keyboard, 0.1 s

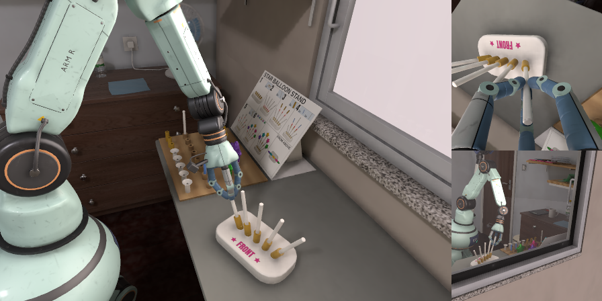R 29 525 575, 27 91 -31, -16 36 92, 5, tips 0 -11 146, 9 5 146, -9 5 146. Base. Camera 652, 2 56 83, 100 -3 0

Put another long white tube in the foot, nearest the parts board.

> d1 f2 s1 x5
